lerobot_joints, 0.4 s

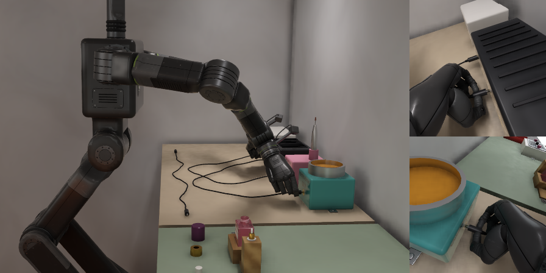R joints 87 22 -125 80 -126 78 -11, 566 -234 24, 39 4 -92, 7 -100 -1, 1, tips 18 35 105, 19 57 107, 6 45 63, -10 43 56, -22 42 51. L joints 81 16 -116 75 -124 92 -5, 547 186 25, 39 5 -92, 12 -99 0, 1, tips 17 -35 106, 19 -56 107, 7 -45 63, -10 -43 56, -22 -42 51. Torso joints 333. Base. Camera 248 -1657 484, 3 98 -19, 100 -3 1
{"right_j1.pos": 86.8, "right_j2.pos": 22.3, "right_j3.pos": -125.2, "right_j4.pos": 80.1, "right_j5.pos": -125.6, "right_j6.pos": 78.1, "right_j7.pos": -11.2, "right_grip.pos": 1, "right_thumb_x.pos": 17.7, "right_thumb_y.pos": 34.8, "right_thumb_z.pos": 105.4, "right_index_x.pos": 18.5, "right_index_y.pos": 56.6, "right_index_z.pos": 107.3, "right_middle_x.pos": 6.4, "right_middle_y.pos": 45.1, "right_middle_z.pos": 63.1, "right_ring_x.pos": -10.0, "right_ring_y.pos": 43.0, "right_ring_z.pos": 56.1, "right_little_x.pos": -21.9, "right_little_y.pos": 41.8, "right_little_z.pos": 50.8, "left_j1.pos": 80.9, "left_j2.pos": 15.9, "left_j3.pos": -115.6, "left_j4.pos": 75.2, "left_j5.pos": -123.5, "left_j6.pos": 91.5, "left_j7.pos": -5.2, "left_grip.pos": 1, "left_thumb_x.pos": 17.4, "left_thumb_y.pos": -34.5, "left_thumb_z.pos": 105.6, "left_index_x.pos": 18.6, "left_index_y.pos": -56.5, "left_index_z.pos": 107.1, "left_middle_x.pos": 6.6, "left_middle_y.pos": -44.9, "left_middle_z.pos": 63.1, "left_ring_x.pos": -9.8, "left_ring_y.pos": -43.1, "left_ring_z.pos": 56.4, "left_little_x.pos": -21.6, "left_little_y.pos": -41.6, "left_little_z.pos": 51.4, "t1.pos": 333.0, "forward.pos": 0.0, "left.pos": 0.0, "turn_left.pos": 0.0}

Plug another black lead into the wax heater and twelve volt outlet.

{"right_j1.pos": 86.2, "right_j2.pos": 20.9, "right_j3.pos": -124.6, "right_j4.pos": 75.8, "right_j5.pos": -124.7, "right_j6.pos": 76.8, "right_j7.pos": -13.9, "right_grip.pos": 0, "right_thumb_x.pos": 20.7, "right_thumb_y.pos": 57.8, "right_thumb_z.pos": 91.4, "right_index_x.pos": 23.6, "right_index_y.pos": 34.9, "right_index_z.pos": 91.3, "right_middle_x.pos": 6.5, "right_middle_y.pos": 44.5, "right_middle_z.pos": 62.7, "right_ring_x.pos": -9.9, "right_ring_y.pos": 43.0, "right_ring_z.pos": 55.8, "right_little_x.pos": -22.0, "right_little_y.pos": 42.2, "right_little_z.pos": 51.2, "left_j1.pos": 80.6, "left_j2.pos": 14.3, "left_j3.pos": -115.3, "left_j4.pos": 70.5, "left_j5.pos": -123.2, "left_j6.pos": 90.2, "left_j7.pos": -8.0, "left_grip.pos": 0, "left_thumb_x.pos": 21.6, "left_thumb_y.pos": -58.8, "left_thumb_z.pos": 90.4, "left_index_x.pos": 23.6, "left_index_y.pos": -34.6, "left_index_z.pos": 92.1, "left_middle_x.pos": 6.6, "left_middle_y.pos": -44.9, "left_middle_z.pos": 62.8, "left_ring_x.pos": -10.8, "left_ring_y.pos": -43.1, "left_ring_z.pos": 56.4, "left_little_x.pos": -21.9, "left_little_y.pos": -41.6, "left_little_z.pos": 51.6, "t1.pos": 333.0, "forward.pos": 0.0, "left.pos": 0.0, "turn_left.pos": 0.0}
